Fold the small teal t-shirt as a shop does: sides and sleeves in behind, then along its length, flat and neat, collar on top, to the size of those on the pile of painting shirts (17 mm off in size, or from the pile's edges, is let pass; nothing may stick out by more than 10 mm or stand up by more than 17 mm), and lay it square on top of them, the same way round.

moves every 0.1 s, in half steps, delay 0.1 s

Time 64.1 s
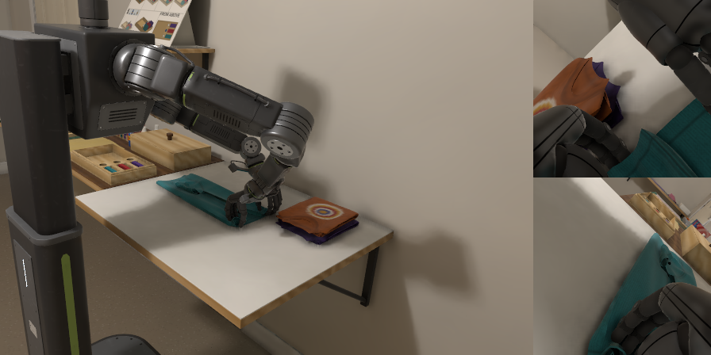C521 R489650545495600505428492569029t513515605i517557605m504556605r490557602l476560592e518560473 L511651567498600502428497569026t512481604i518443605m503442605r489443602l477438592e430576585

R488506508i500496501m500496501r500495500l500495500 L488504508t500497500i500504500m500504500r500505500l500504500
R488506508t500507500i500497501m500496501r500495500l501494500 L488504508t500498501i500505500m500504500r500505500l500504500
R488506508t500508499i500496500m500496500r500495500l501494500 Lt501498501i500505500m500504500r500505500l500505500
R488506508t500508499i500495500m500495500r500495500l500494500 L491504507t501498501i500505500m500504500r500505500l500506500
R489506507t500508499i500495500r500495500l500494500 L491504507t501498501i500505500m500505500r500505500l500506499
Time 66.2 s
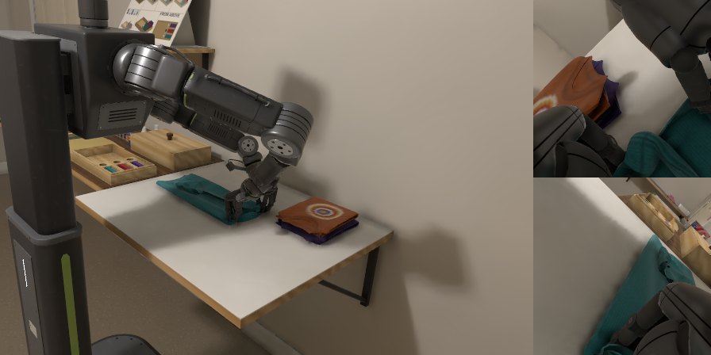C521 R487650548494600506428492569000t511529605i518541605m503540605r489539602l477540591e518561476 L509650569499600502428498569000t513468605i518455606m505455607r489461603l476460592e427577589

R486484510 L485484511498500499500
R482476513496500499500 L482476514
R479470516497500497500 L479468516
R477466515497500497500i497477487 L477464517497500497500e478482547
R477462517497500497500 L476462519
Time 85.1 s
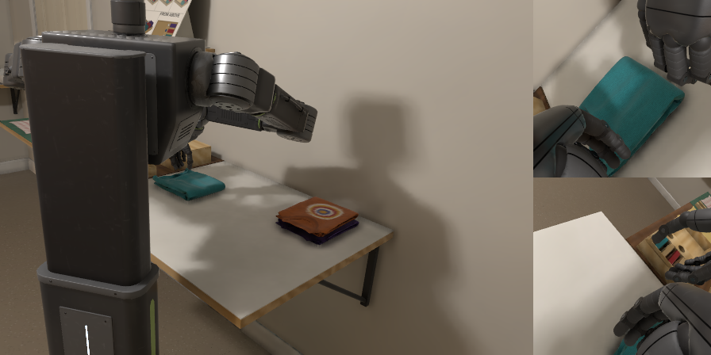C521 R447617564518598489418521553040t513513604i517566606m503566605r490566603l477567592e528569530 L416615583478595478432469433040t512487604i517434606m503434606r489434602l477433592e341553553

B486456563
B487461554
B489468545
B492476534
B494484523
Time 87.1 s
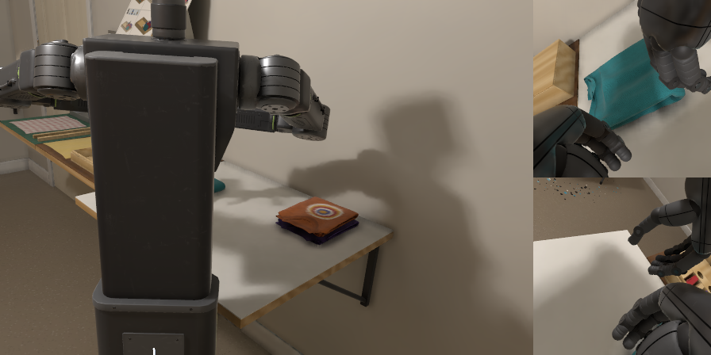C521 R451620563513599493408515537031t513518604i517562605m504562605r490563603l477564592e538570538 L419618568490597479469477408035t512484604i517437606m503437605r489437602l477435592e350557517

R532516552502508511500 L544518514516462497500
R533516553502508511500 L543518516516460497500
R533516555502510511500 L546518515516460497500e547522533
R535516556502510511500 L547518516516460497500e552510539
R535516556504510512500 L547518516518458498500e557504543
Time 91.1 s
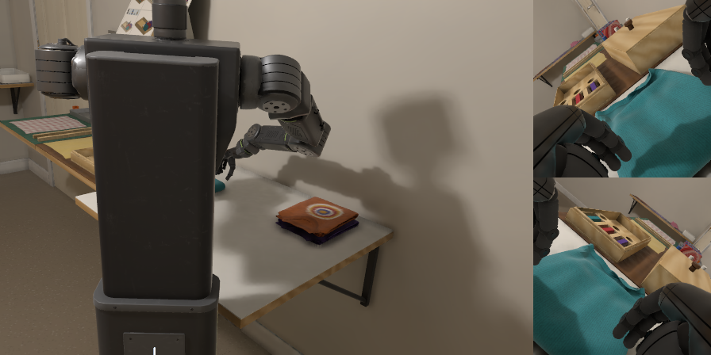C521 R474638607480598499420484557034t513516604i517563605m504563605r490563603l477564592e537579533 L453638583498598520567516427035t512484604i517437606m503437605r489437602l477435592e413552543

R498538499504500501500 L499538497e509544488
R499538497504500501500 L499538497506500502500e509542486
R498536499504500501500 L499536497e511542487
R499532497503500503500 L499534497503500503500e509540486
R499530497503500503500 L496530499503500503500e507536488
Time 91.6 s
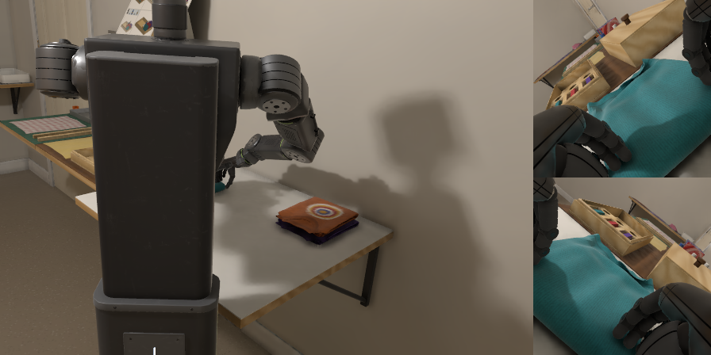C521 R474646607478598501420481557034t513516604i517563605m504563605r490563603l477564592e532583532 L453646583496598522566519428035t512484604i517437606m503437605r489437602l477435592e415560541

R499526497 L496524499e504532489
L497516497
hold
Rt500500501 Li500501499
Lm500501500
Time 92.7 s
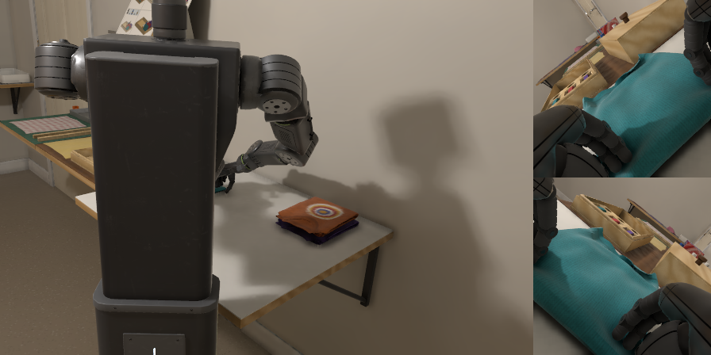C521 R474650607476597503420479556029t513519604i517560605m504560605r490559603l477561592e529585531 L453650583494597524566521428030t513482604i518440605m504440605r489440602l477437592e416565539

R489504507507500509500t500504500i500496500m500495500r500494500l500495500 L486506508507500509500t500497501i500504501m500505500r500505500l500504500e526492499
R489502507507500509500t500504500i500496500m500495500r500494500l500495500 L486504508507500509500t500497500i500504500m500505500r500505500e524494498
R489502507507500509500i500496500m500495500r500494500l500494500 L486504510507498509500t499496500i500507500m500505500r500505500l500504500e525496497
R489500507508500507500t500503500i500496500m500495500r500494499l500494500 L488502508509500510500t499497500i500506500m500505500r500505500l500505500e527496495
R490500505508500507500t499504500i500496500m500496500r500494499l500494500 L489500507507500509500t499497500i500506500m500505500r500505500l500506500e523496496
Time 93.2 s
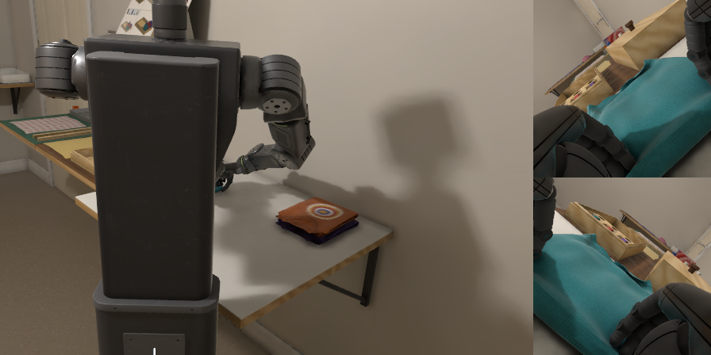C521 R472650609470595507422471555016t513525604i517554605m504553605r490550603l476553592e526586531 L451650585489595528565528429016t513476604i518447606m504447605r489448602l477443592e420563539

R490498503508500507500i500496500m500496500r500494500l501494500 L490500505508500507500t499497500i500507499m500505500r500505500l500506500e520498497
R490498503506502507500t499505500i500496500m500495500l501494500 L490500505506500507500t499496500i500507499m500505500r500505500l500506500e518498496
R493498502504502506500t500506500i500495500r500495500l500494500 L490498503t500495500i500507500m500505500r500506500l500506500e515498499
R493498502503500503500t500507500i500495500m500495500r500494500l500494500 L492500503505500504500t500494500i500506500m500505500r500506500l500506500
Rt500508499i500495500m500494500l500495499 L493500502503500503500t500498499i500508498m500506499r500506500l500506499
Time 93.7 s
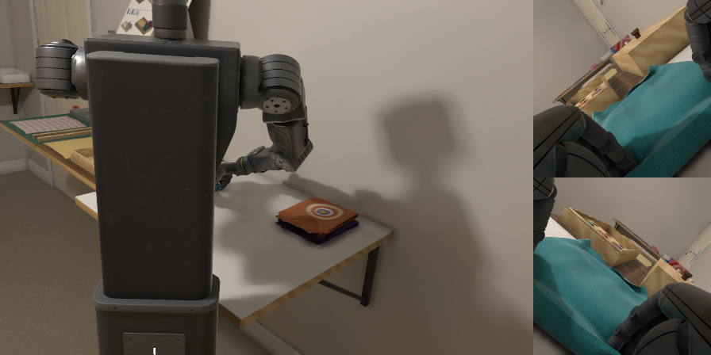C521 R470650610466593512423465554008t513527605i518548606m504548606r489542603l477544592e525588530 L450649586485593532563534430010t513475605i518454607m504453606r489456603l477452592e423561538

R498498499502500501500t499504499i500494500 Lt500498499m500507499l500506499
Ri500493499m500495499 Li499506498m500506499l500505500
R499500497i500493498m500498498r500499499 Lm500506499
Rt500514496m500495497 Lt501480494i498508496m500505497
Rt502530488i498487494m500491496 Lt503465485i498516492m500509494
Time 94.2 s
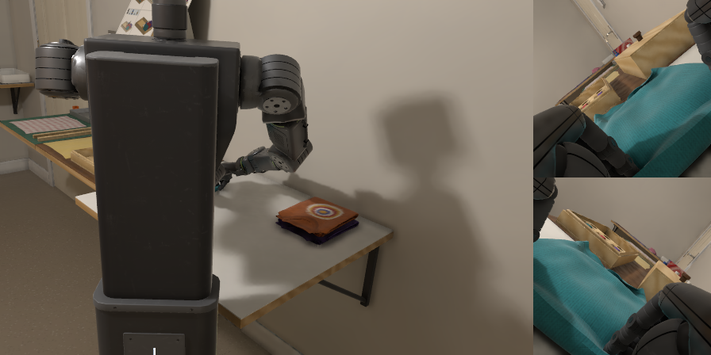C521 R470649610465593513424464554005t513526606i518543606m504545606r489538602l477540591e525588530 L449649587483593533563536431007t513478605i518459605m504457606r489461603l476460592e424561538

Rt505542476i497480489m500488494 Lt506456475i498522487m501512492
Rt505543472i497477487m501487493
Ri496477487 Li497524487
Rt505542473i497476487
Li497525486m502513493
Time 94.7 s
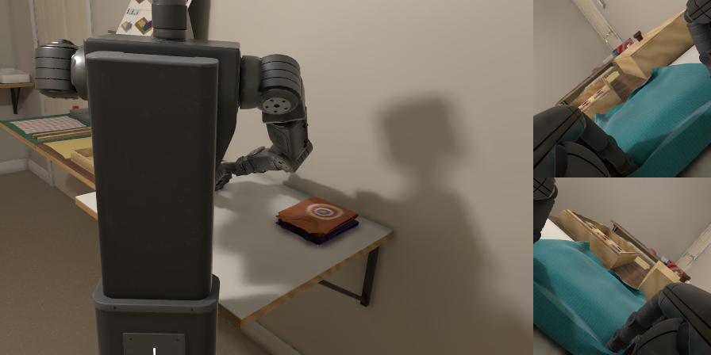C521 R470649610465593513424464553000t514531605i518544606m501544605r489538602l477540591e525588529 L449649586483593533563536431001t513471604i518457606m503457605r489461603l476460592e424561538

Lt506460476
Ri497475486m503487493 Lm502514493
R498498499 L498498499
R498492499499500497500t505542473 L496492499498500499500i496526485
R498484499497500497500 L496486500497500497500
R498478499 L496482500
R496472499497500497500 L496476500497498497500t506459475
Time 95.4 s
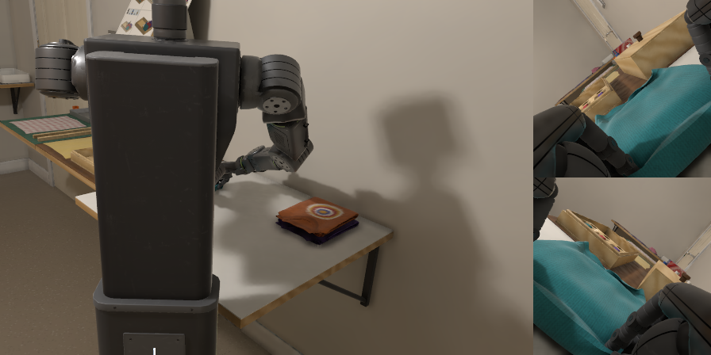C521 R470648610466593512423465554000t514532605i518544606m503544606r489538602l477540591e526588530 L449648586484593533563535431001t513471604i518458606m503458606r489461603l476460592e424560539

R496470499497500497500 L496470499497500497500e494468511
R496466499497500497500 L496466499497500497500m502515491e489466511
R496464499495500496500 L496466499496500494500e485464511
R496462499495500496500 L496464499496500494500m502515492
R496460499496500494500 L496462500496500494500
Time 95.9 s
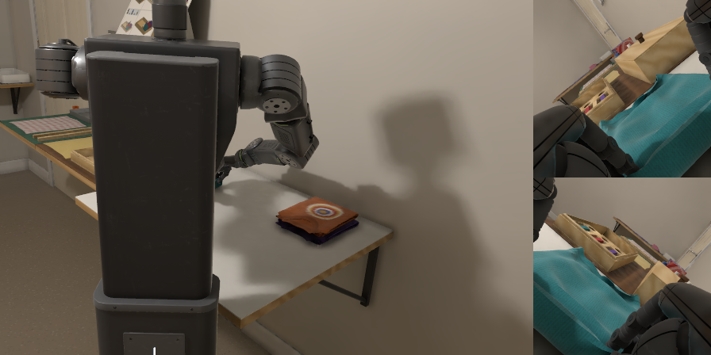C521 R469643611468594510423468554000t514532605i518545606m503544606r489538602l477540591e529585531 L449643587486594531564532430001t513471604i518458606m503458606r489461603l476460592e421555541

R496458499496500494500 L494460498495500496500
R497456497496500494500 L494458498495500496500m502515491
R497454497496500494500e519468518 L496454499494500493500
R497452497494500493500 L496454499494500493500
R496450499494500493500 L496450499494498493500
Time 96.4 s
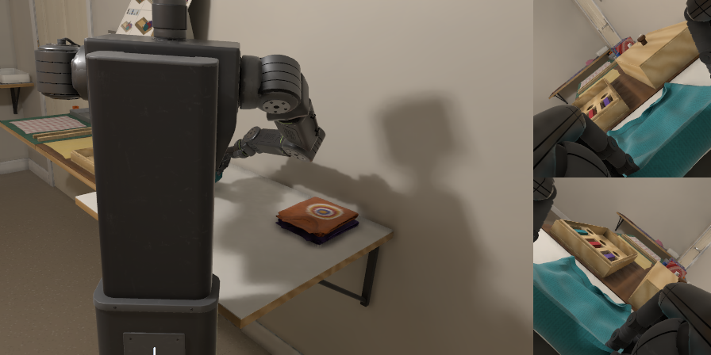C521 R469636611471595507422472556000t514532605i518545606m503544606r489538602l477540591e534581533 L448636587489595528565528429001t513471604i518458606m503458607r489461603l476460592e417547543

R497450497494500493500 L496450499494498493500
R498448495494500493500 L497448497494500493500
R498446495494500493500 L497448497494500493500
R498444493494500493500 L496446494494500493500
R498444493494500493500e507478509 L496444494494500493500e476456502
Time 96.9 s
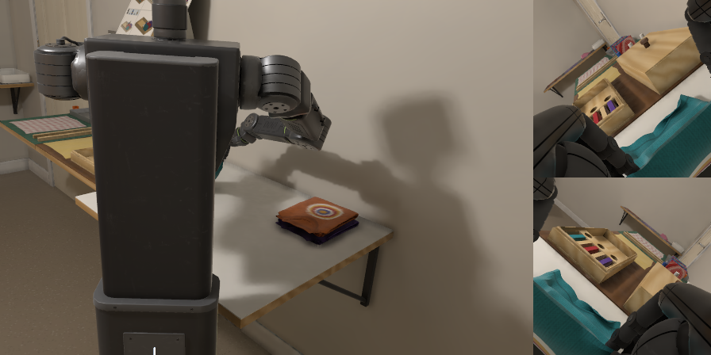C521 R469626610475597503421478557000t514532605i518545606m503544606r489538602l477540591e538574535 L448626587493597524566522428001t513471604i518458606m503458607r489461603l476460592e412539544

R497442490494500493500e512466513 L497444492494502493500e477454500
R497442490494502493500 L497444492494502493500
R500440489494504493500 L497442490496504494500
R499440485494504493500 L495440490496504494500
R500440483496506494500 L494440487496506494500
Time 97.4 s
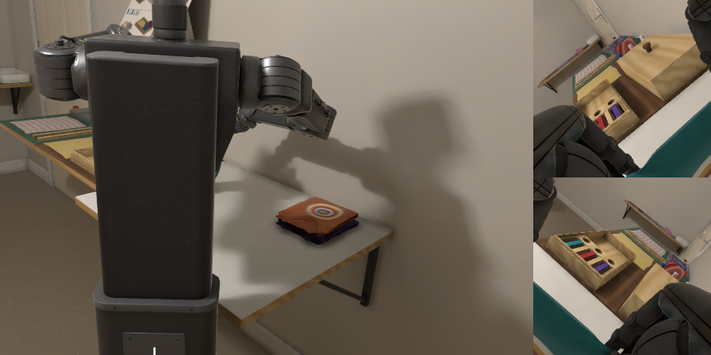C521 R469615609480598500420483558000t514532605i518544606m503544606r489538602l477540591e541568537 L448615586498598520566516427001t513471604i518458606m503458607r489461603l476460592e407531544

R501440481496506494500 L494440487494508493500
R500442478495508496500 L492442486493510495500e469452491
R501442475495510496500 L492442486493512495500
R502444473495512496500 L491444484495512496500
R503444469495514496500 L493446480495514496500
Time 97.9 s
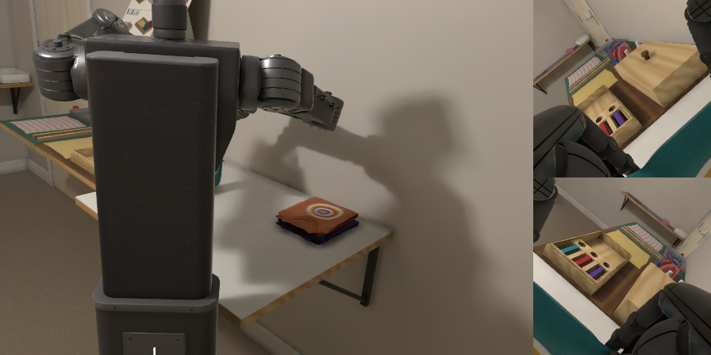C521 R469604606483599498423488562000t514532605i518544606m503544606r489538602l477540591e545562538 L447604583502599517563512423001t513471604i518458606m503458607r489461603l476460592e400521543

R505450465495516496500 L491450479495516496500
R503452463495518496500 L491454478495518496500
R505458459495520496500 L490458475495518496500
R505462457495520496500 L490462475495520496500
R507468453495522496500 L493468472495522496500
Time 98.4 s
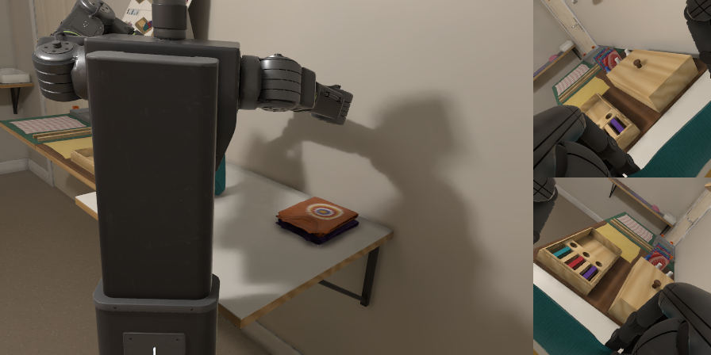C521 R470595600485599496430492571000t514532605i518544606m503544606r489538602l477540591e550557536 L446595580506599513554508416001t513471604i518458606m503458607r489461603l476460592e393514540

R508474450495522496500 L493474472497524497500e466476483
R507478447496524499500e524484488 L494478470497524497500
R508482445496524499500 L492482469496524499500
R508486445496524499500 L492486469496524499500
R506488445496524499500 L492488469496524499500
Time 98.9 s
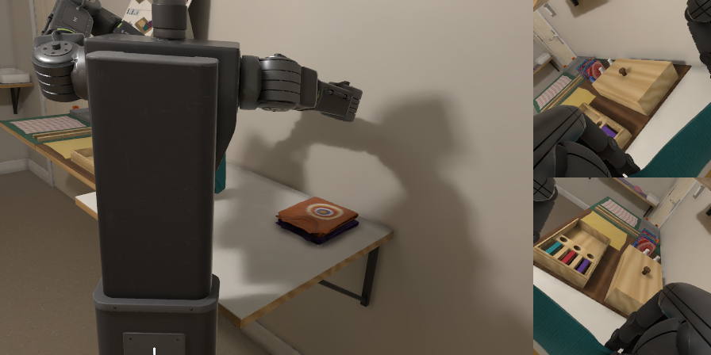C521 R472590590486599496441495581000t514532605i518544606m503544606r489538602l477540591e556554534 L445590575510599510541504409000t514471604i518457606m503458607r489461603l476460592e386509537

R506492445496524499500 L494492470496524499500
R503492446496524499500 L494492470496524499500
R503494448496524499500 L493494472496524499500
R503494448496522499500 L493494472498524499500
R502496449496522499500 L493496474498522499500
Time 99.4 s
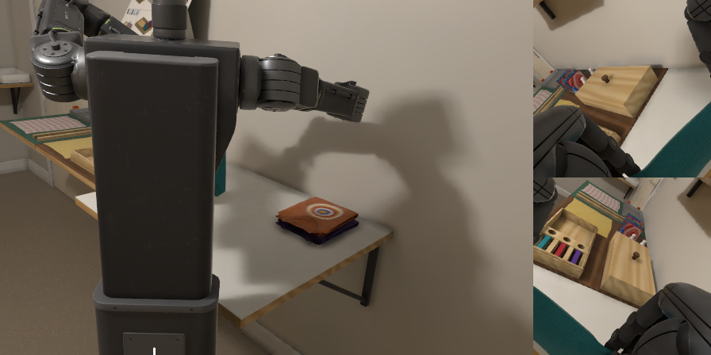C521 R473588580486599496455497589000t514532605i518544606m503544606r489538602l477540591e559554531 L444588569512599505526502403000t514471604i518457606m503459606r489461603l476460592e379508534

R501496451498520499500e505492498 L495496474498520499500
R500498455498520499500e504486501 L495498474498520499500
R499498457498518499500e500480504 L494498476498518499500e481494488
R498496459498518499500e498484506 L494498476498518499500
R498498461498516499500e498484506 L495498479498516499500
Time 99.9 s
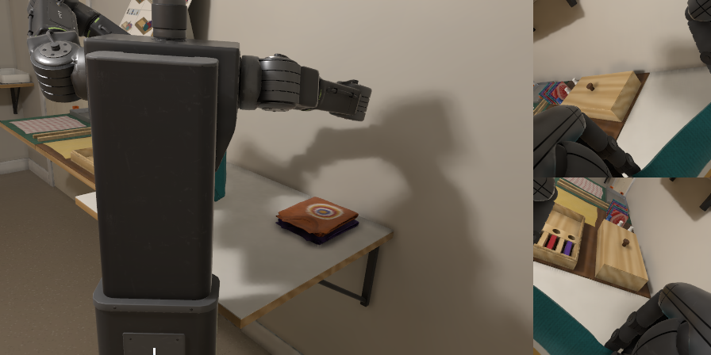C521 R474588571486599497468498595000t513532605i518544606m503544606r489538602l477540591e560552530 L443588564513599503512501401000t515470604i519457606m503459606r489461603l476460592e374507531

R499496463498514499500e495482507 L495498479498516499500
R498498465498514499500e493484508 L496498482500514500500
R497498467498512499500e493486508 L496498483500514500500
R498498471500512500500e493484508 L496498483500512500500
R497500473500510500500e493484508 L497500486500510500500
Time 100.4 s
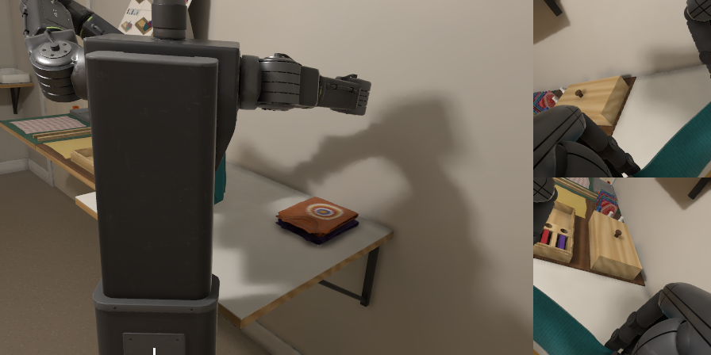C521 R473587565486599497478499598000t513532605i518544606m503544606r489538602l477540591e560549531 L442587561513599501501500400000t516470604i519457606m503460606r489461603l476460592e371506529

R498498476500510500500e495476509 L496500488500510500500
L497500490
L498498493
hold
hold
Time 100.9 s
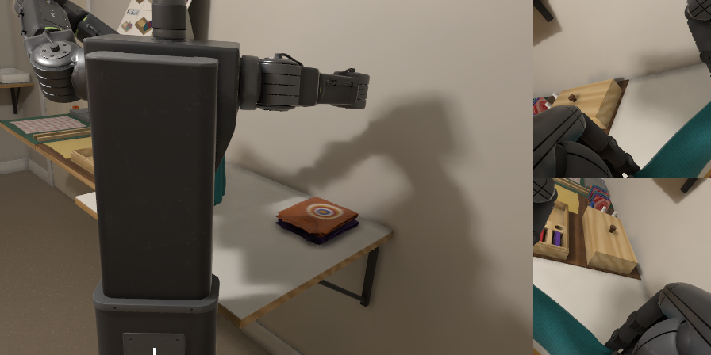C521 R473587561486599498484499599000t513532605i518544606m503544606r489538602l477540591e559546533 L442588559513599500496500400000t516470604i519457606m503460606r489461603l476460592e369506528

hold
hold
hold
hold
hold
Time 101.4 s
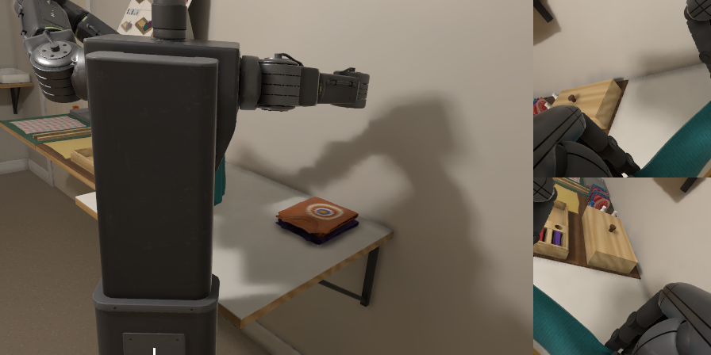C521 R473587561486599498484500599000t513532605i518544606m503544606r489538602l477540591e559546533 L442587559513599500495500400000t516470604i519457606m503460606r489461603l476460592e369506528

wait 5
B500500499
B500500493
B499501483
B499501471
B498501459
B498501449
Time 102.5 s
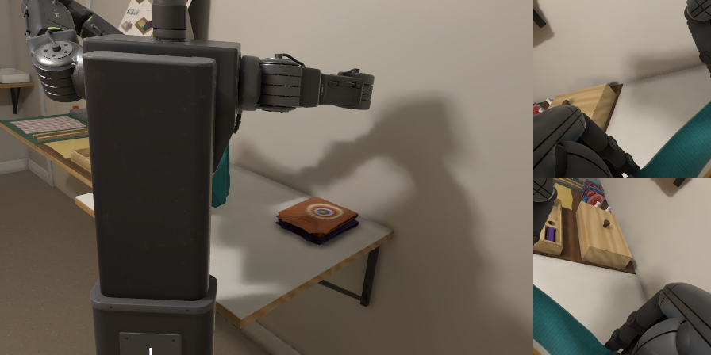C521 R478587560486599499488500599000t513532605i518544606m503544606r489538602l477540591e563546528 L446588559514599499491500400000t516470604i519457606m503460606r489461603l476460592e373506532

B497502440
B497502432
B497503426
B497503422
R499500497 B496503420
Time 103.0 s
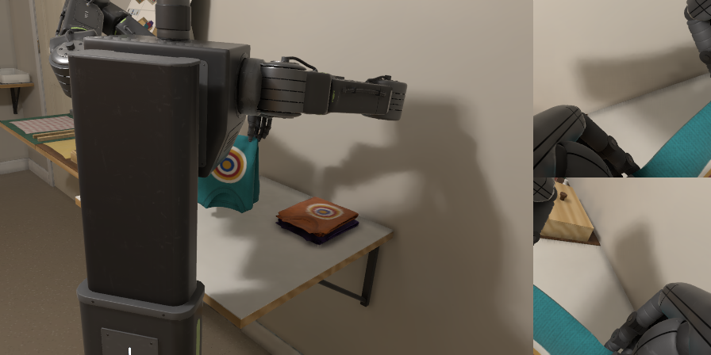C521 R500587551486599502511500599000t513532605i518544606m503544606r489538602l477540591e576546501 L470587558513599496469500405000t516470604i519457606m503460606r489461603l476460592e391506548

Lt503460475 B496502419
B497502420
B497502423
B497503428
B497503435
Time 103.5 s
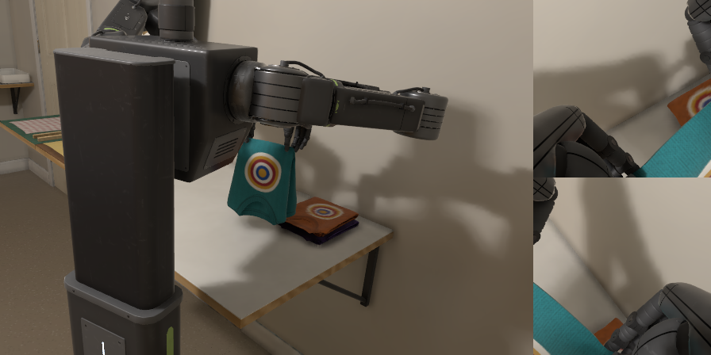C521 R526587533487599506539500592000t513532605i518544606m503544606r489538602l477540591e583546464 L498587549511599492443500418000t517470604i519456606m503461606r489461603l476460592e420506561

B497502444
B498501453
B499501463
B499501475
B499500487
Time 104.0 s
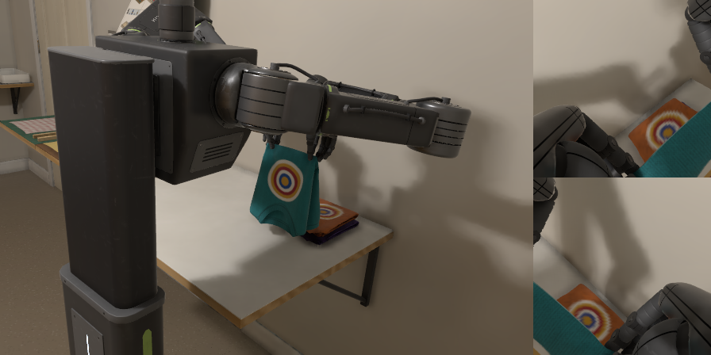C521 R539587518488599508556500583000t512532605i518544606m503544606r489539602l477540591e582546438 L515587538509599491428500431000t517470604i519456606m503461605r489461603l476460592e441506566

hold
hold
hold
hold
hold
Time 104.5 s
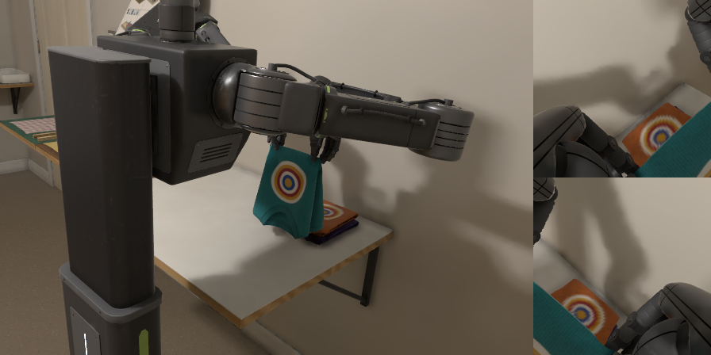C521 R540587516489599509558500581000t512532605i518544606m502545606r489539602l477540591e582546435 L517587537509599490426500432000t517470604i519456606m503461605r489461603l476460592e444506566

hold
hold
hold
hold
hold
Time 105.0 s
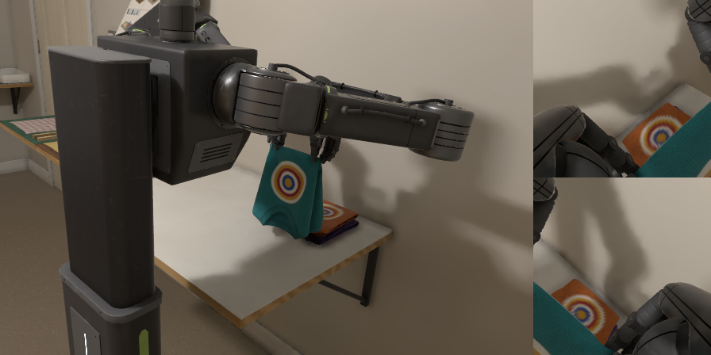C521 R540587516489599509558500581000t512532605i518544606m502545606r489539602l477540591e582546435 L517587537509599490426500432000t517470604i519456606m503461605r489461603l476460592e444506566

hold
hold
hold
R498504499 L498504499
R496510499e498494506 L498510499
R496516500e500492506 L497516501
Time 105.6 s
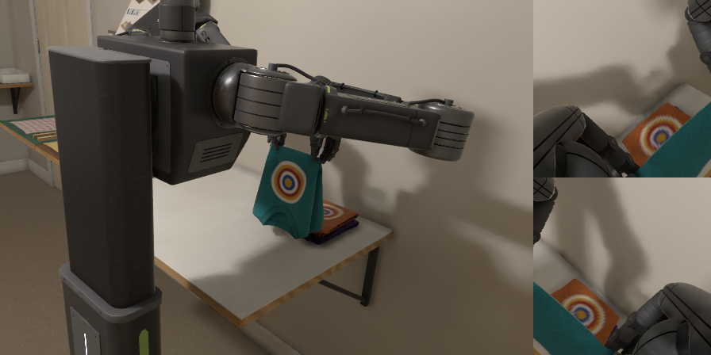C521 R540588516489599509558500581000t512532605i518544606m502545606r489539602l477540591e582546435 L517588537509599490426500432000t517470604i519456606m503461605r489461603l476460592e444506566

R497520501e500490506 L497520501498500499500
R499522502e500490504 L497524501
R499524504e500494506 L497524503
R500524504 L499526504
R502526507 L502526507
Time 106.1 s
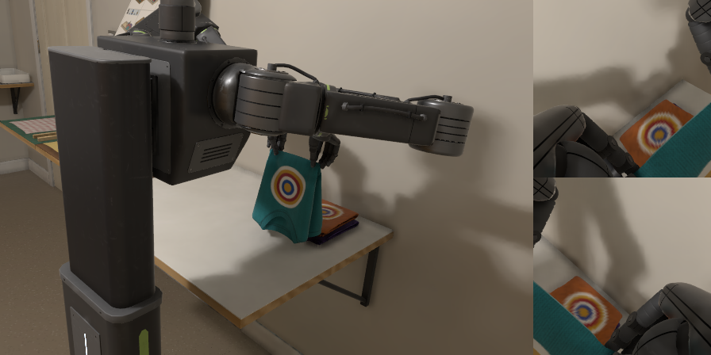C521 R540592516489599508558500581000t512532605i518544606m502545606r489539602l477540591e582544436 L517592537509599490426500432000t517470604i519456606m503461605r489461603l476460592e445509567

R505524508 L505524510
R508522512 L510522514e503530510
R514520518 L513520518e500534511
R518518522 L518518522e498536512
R522516526 L522516527
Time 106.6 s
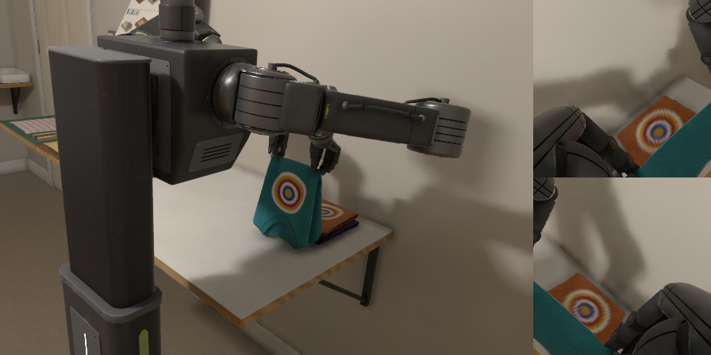C521 R542596519489599508558500581000t512532605i518544606m502545606r489539602l477540591e581546437 L518596539509599489426500432000t517470604i519456606m503461605r489461603l476460592e445514569

R524514528 L524514528
R527514530 L527514530
R529514532 L529514532
R529516532500500500500 L529516532
R529518532 L529518532
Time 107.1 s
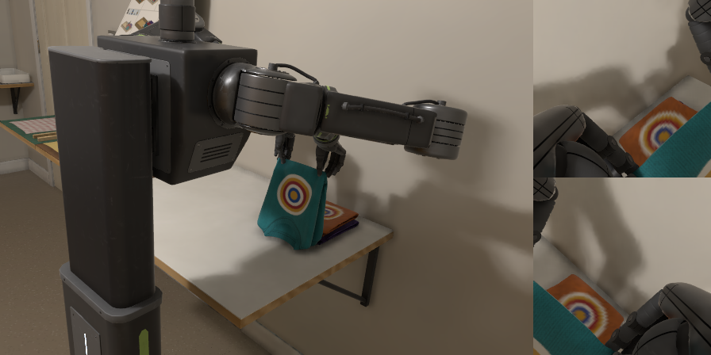C521 R547600524489599508558500581000t512532605i518544606m502545606r489539602l477540591e581548439 L523600545509599489426500432000t517470604i519456606m503461605r489461603l476460592e446519570

R527522531498500499500 L525524531500500500500
R525526529497500501500 L525526529
R524530528 L524528528499500502500e511536504
R522532527 L524532528497500501500
R522534526499502502500 L522534527497500501500
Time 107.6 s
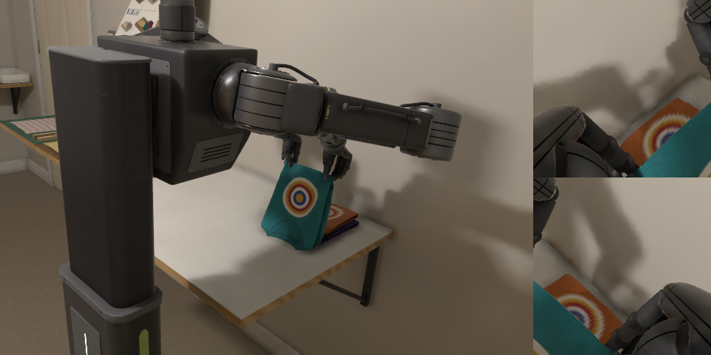C521 R552604531488599507558502582000t512532605i518544606m502545606r489539602l477540591e580549442 L529604551509599489426499432000t517470604i519456606m503461605r489461603l476460592e449523570

R522534526 L522536527497500501500
R522534526499500502500e493508523 L521536525
R522536526 L522536526
R522536526497500501500 L522536526499500502500
R522534527 L522534527
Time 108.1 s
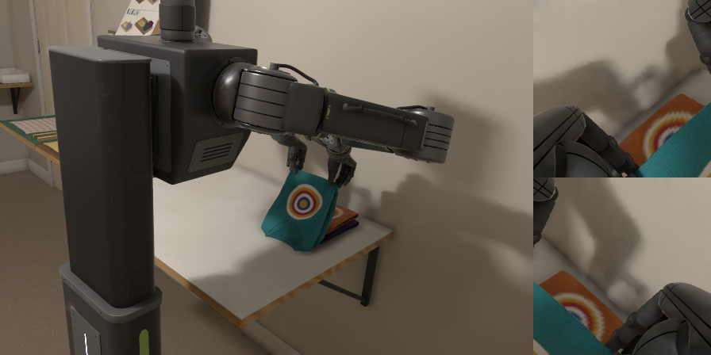C521 R557611536486599506558503581000t512532605i518544606m502545606r489539602l477540591e579552446 L533612557507599487426497432000t517470604i519456606m503461605r489461603l476460592e451529570

R522534526 L522534527497500501500
R524534528 L522532527
R524532526500500500500 L524532526e514540497
R524532528 L524532528
R524532526 L524532528
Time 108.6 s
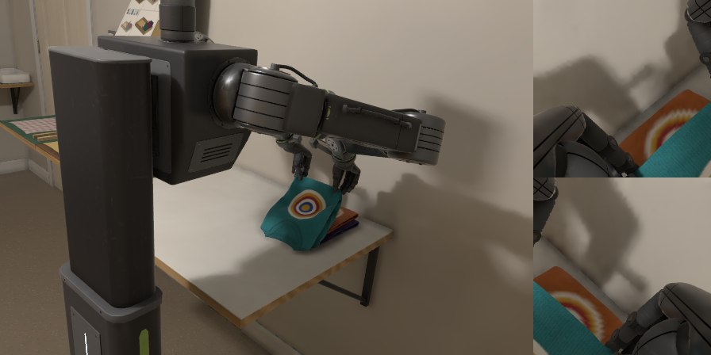C521 R562618542486599504558505581000t512532605i518544606m503545606r489539602l477540591e577554450 L538618562506599486426495433000t517470604i519456606m503461605r489461603l476460592e455534569

R524532526 L522532527500500500500
R522530527 L522530526
R522530526 L522530526
R521528525 L522530527
R522528526500502500500 L521530525
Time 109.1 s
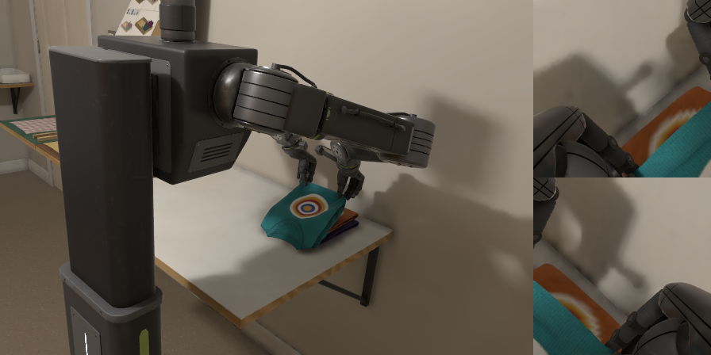C521 R567625547485599504558505581000t512532605i518544606m503545606r489539602l477540591e575558455 L543625568506599485426494433000t517470604i519456606m503461605r489461603l476460592e459540567

R521526525 L521528525
R521526525 L519526522
R519526522 L519524524
R519524522 L519522522
R518522522 L519520522e519534484
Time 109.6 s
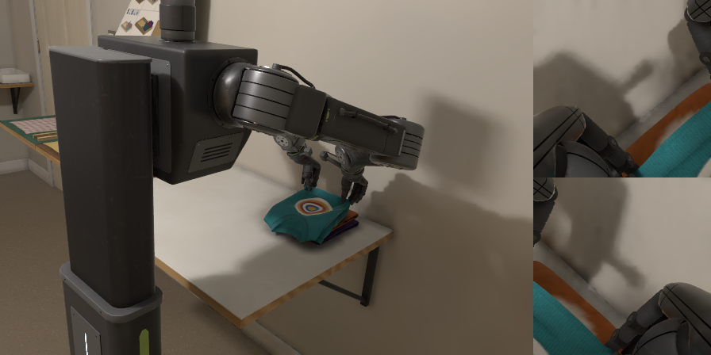C521 R571631552485599504558506581000t512532605i518544606m503545606r489539602l477540591e572561460 L547631573506599485426494433000t517470604i519456606m503461605r489461603l476460592e463545565

R518518522 L518520522e515536484
R518516522 L516518521
R516514519 L516516521
R516514519 L516514519
R515512516 L515510516
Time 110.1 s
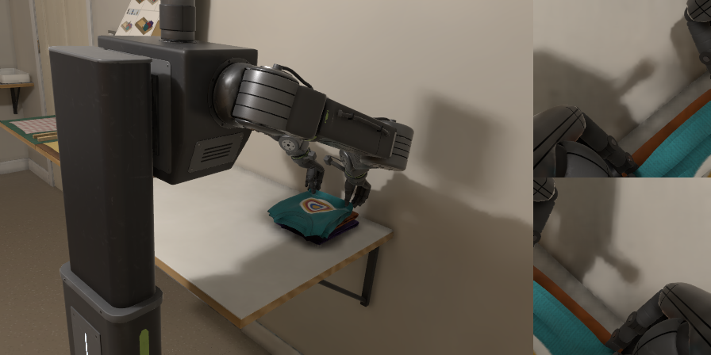C521 R575635557485599504558506581000t512532605i518544606m503544606r489539602l477540591e568563465 L551635578506599485426494433000t517470604i519456606m503461605r489461603l476460592e466551562

R513510516 L513510516e515530482
R512508513 L512508513e511532483
R510508512 L510508512
R511506511 L507508511
hold
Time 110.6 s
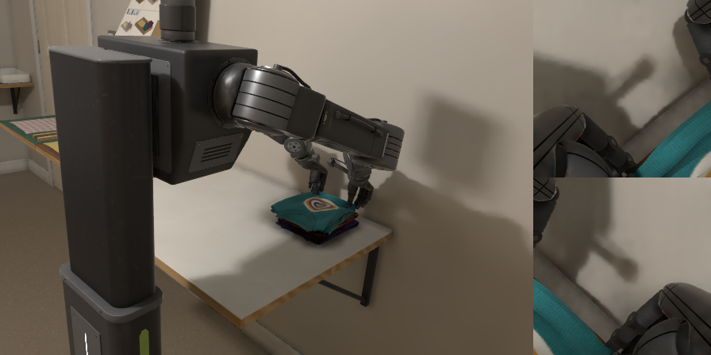C521 R578637560485599504558506581000t512532605i518544606m503545606r489538602l477540591e565564469 L554637581506599485426494433000t517470604i519456606m503461605r489461603l476460592e469556559

L501502503
R500500500
hold
hold
hold
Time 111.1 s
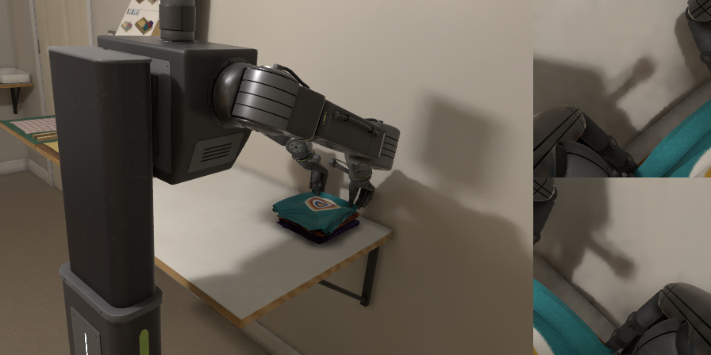C521 R579638561485599504558505581000t512532605i518544606m503545606r489538602l477540591e563565470 L555638582506599486426495433000t517470604i519456606m503461605r489461603l476460592e470558558

hold
L499498497
L500498496
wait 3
R500500500 L500500500
R501502503503500499500 L501502503503500499500
R503502503503500497500 L503502503503500497500
